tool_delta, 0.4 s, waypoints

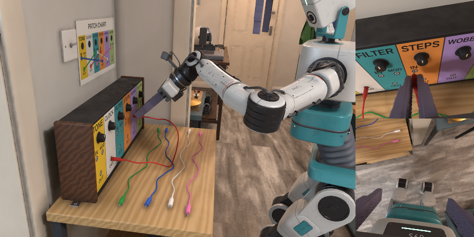R 319 72 1178, 0 100 0, 47 0 88, 128. L -114 341 945, -71 69 9, 13 0 99, 11. Camera 499, 1 35 94, 100 -4 0

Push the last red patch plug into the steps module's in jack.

R500500500 L483501526500500500489
